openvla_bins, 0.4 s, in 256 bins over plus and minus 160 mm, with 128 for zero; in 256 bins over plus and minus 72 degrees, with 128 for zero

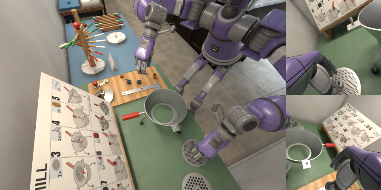R 13 -127 617, 0 56 83, -48 72 -49, 40, tips 15 19 125, 24 74 125, 6 74 125, -10 40 66. L 240 234 560, 0 56 83, 75 -55 37, 30, tips 15 -24 124, 23 -69 126, 7 -70 125, -10 -40 66. Base. Camera 1448, 0 -56 -83

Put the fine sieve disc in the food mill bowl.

128 131 129 128 128 128 105 128 128 128 128 128 128 128 128 128 128 128 128 128 131 131 128 128 128 82 128 128 128 128 128 128 128 128 128 128 128 128 128 128 128
